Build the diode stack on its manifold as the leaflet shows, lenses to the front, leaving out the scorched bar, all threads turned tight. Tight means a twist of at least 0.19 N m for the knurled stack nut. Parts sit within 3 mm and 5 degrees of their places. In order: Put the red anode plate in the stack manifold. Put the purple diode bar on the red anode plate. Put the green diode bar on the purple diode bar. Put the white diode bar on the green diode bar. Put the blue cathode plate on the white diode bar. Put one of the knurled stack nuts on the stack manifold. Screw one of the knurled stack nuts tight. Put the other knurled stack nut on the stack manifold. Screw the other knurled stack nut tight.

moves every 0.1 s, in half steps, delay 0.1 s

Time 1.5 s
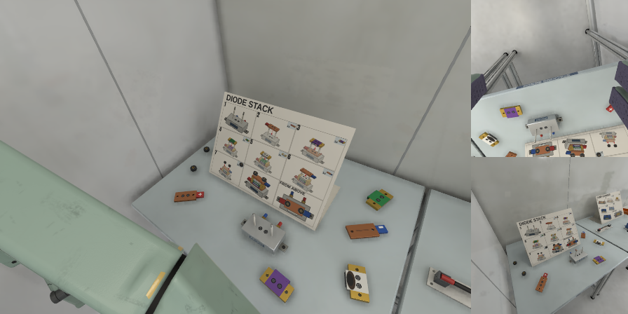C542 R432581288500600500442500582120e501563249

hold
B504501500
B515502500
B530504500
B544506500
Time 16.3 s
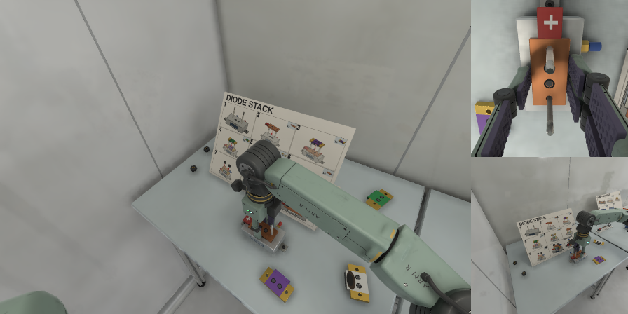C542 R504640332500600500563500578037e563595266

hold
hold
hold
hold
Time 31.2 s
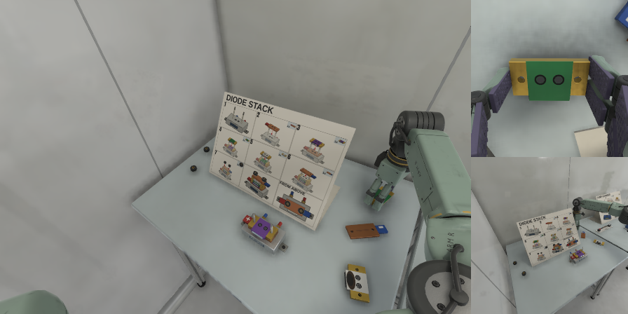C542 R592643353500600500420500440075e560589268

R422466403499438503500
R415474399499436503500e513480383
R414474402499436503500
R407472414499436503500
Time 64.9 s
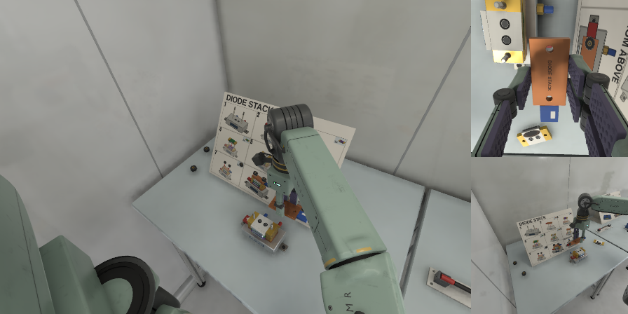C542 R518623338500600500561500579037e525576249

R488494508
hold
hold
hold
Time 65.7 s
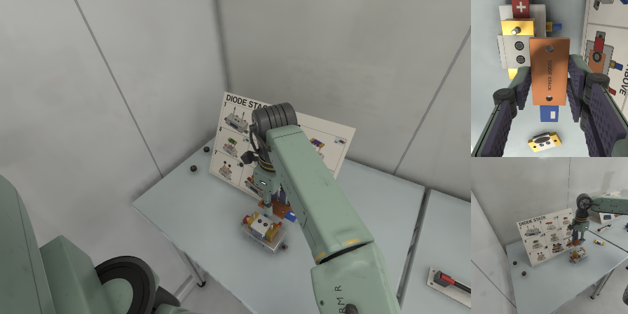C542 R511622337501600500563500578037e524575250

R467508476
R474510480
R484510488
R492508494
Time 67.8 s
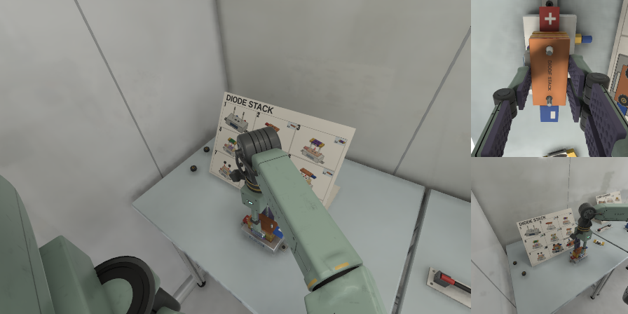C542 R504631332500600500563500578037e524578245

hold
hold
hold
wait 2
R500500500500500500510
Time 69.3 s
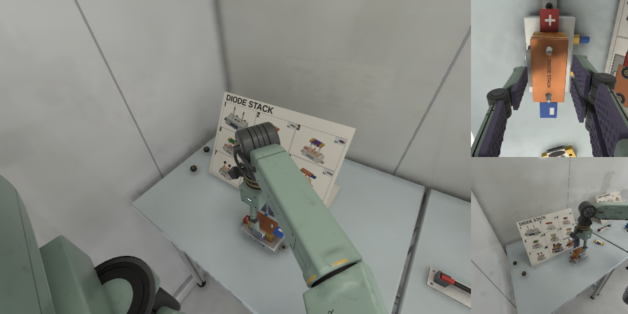C542 R503628333500600500562500579043e523576246

R417500583500474500500e528500621
R410510589500472500500e524508636
R404516590500470500500e517516647
R406518590501470502500e501512643
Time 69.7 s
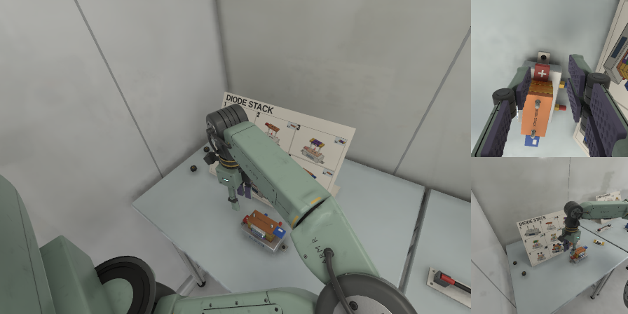C542 R488626349501600500548500588038e529577269

R406516590501470502500
R406516590502470501500
R407516591502470499500
R405518594502470499500
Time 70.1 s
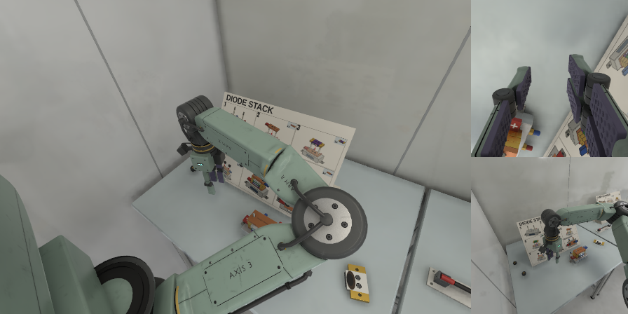C542 R468630367500600499528501596038e526577298

R403518594502470501500
R410516590502472501500
R423516591502472501500
R442518592502474501500
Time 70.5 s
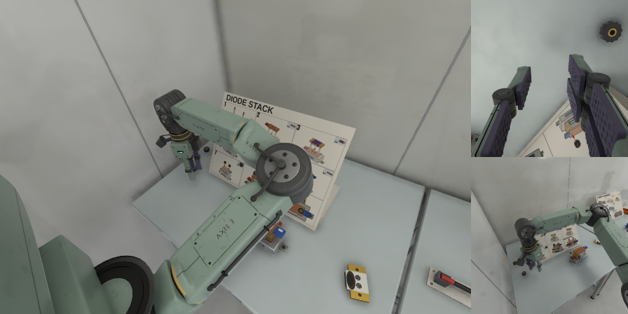C542 R448633386500600499507501600038e514578324

R482520577502480501500
R513522557502484499500
R521522534502490499500
R512522515
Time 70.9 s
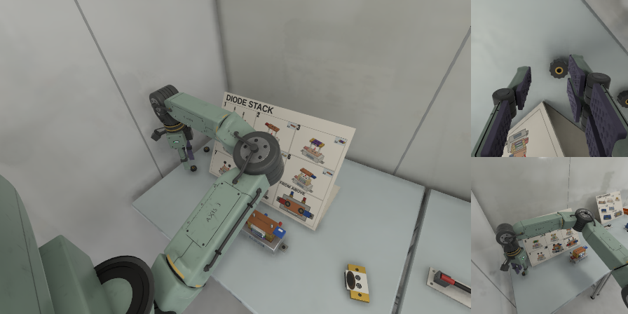C542 R442637401500600499491501600038e504583337

R505514503
hold
hold
hold
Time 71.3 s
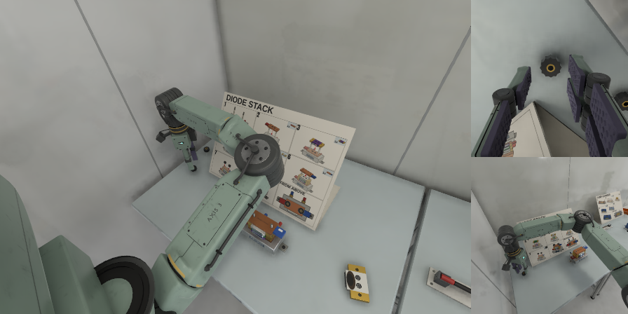C542 R444640403500600500489500599038e505584337

R501512502
R501526504
R501532502
R500528500
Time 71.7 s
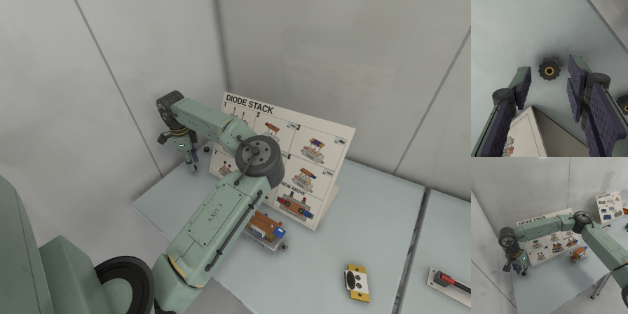C542 R444643404500600500490500599038e505586338

R500520500
R500512500500500500478
R500506500
hold
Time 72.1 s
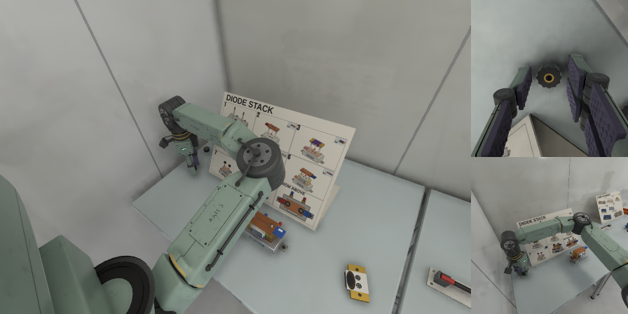C542 R444647404500600500490500599035e506588338

hold
hold
R499484498500498500500
R505466495500496500500
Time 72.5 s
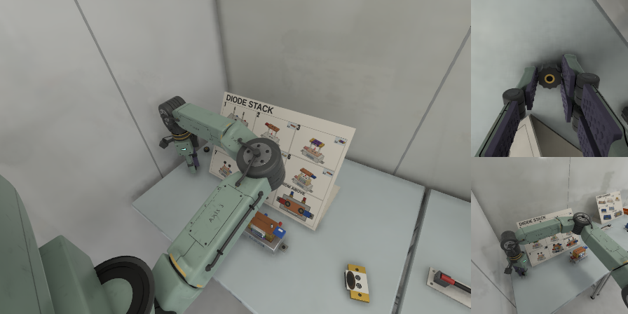C542 R444647404500600500489500599024e506588338

R524454475500490500500
R545452451500480500500
R564456429501472502500
R573464418500468500500
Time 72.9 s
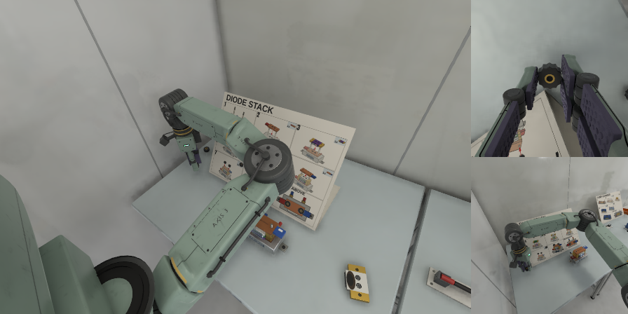C542 R450638397500600501479499598024e510584332

R578468415498466501500
R577470415498466499500
R578472415498466499500
R580472412498466499500
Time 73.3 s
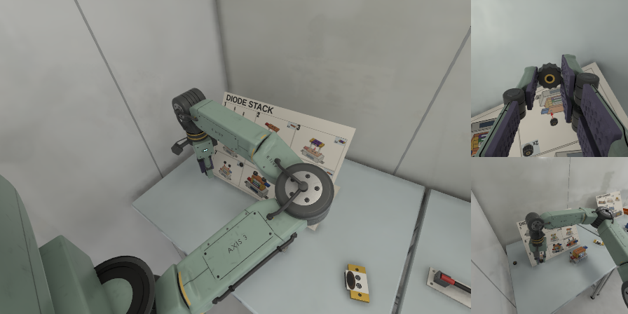C542 R466631380500600501457499590024e522584314

R578470413496466501500
R580470412498464501500e525494386
R576470413498466499500e516486382
R576470413498466499500e505478379
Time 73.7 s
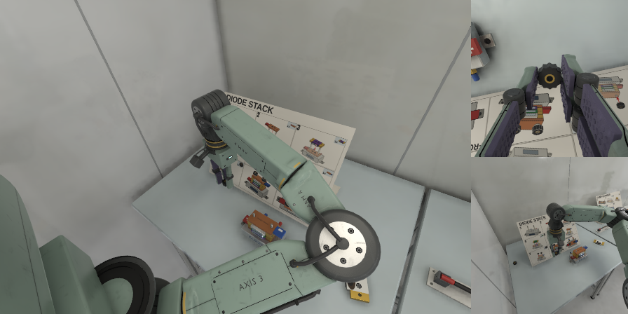C542 R482625362500600501436499577024e531586292

R572472421498470501500e500494394
R564476431498474501500e495494406
R551482445498478499500e489488422
R538486457498484499500e489490443
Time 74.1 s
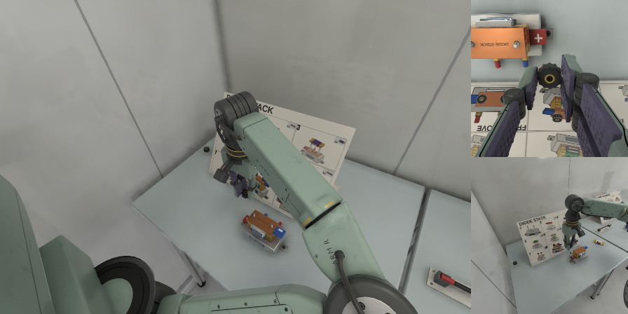C542 R496619346500600501422499562024e531584268

R526490472498490501500e495500466
R518492483
R508496492
R503500497499500498500
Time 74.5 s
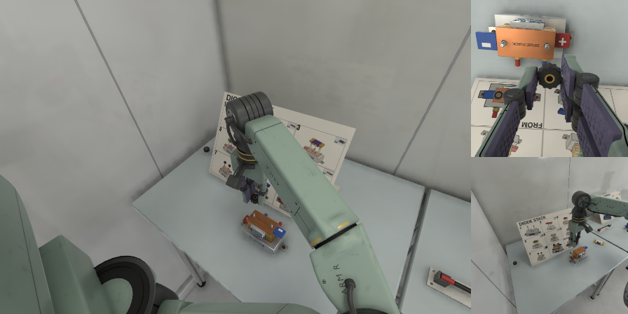C542 R501617341500600500418500557024e530583260

hold
hold
R509506487e491492475
R519512472e485488450
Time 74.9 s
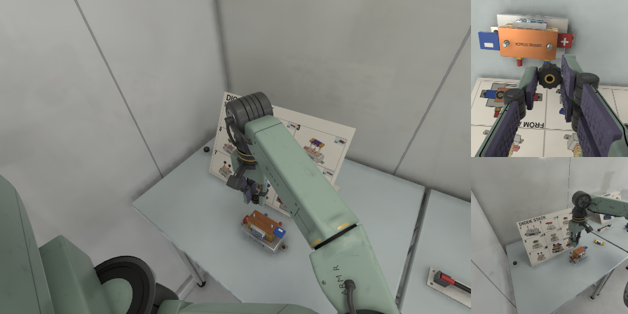C542 R501618341500600500418500557024e530583259

R530516457e484500440
R531520454e490520441
R530522457e492526448
R522520467e487508454
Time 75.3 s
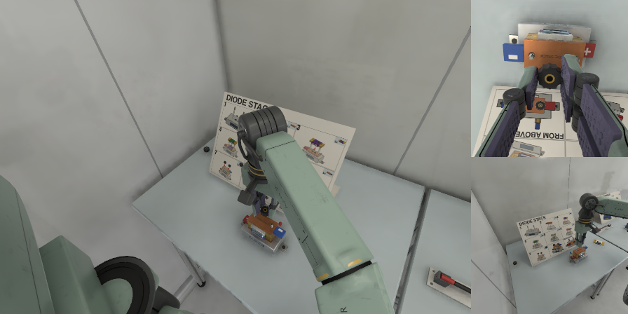C542 R507621332500600500418500557024e527584249

R513516480e483488469
R506512492e487482481
R501506498e492488494
Re497496495
